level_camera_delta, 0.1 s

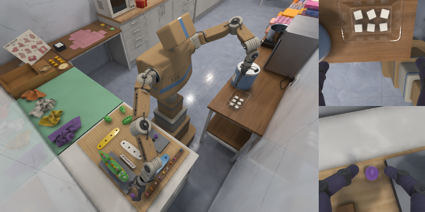R -232 1036 146, -52 79 -33, -55 0 84, 38, tips 0 -28 146, 0 26 147. L 588 873 919, 0 100 0, -65 0 -76, 126, tips 0 75 146, 0 -74 147. Base. Camera 1915, -5 79 61, 100 7 0

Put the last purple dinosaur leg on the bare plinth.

R500517501500500500499t500500500i500500500 L500500500500500500500 B500500500
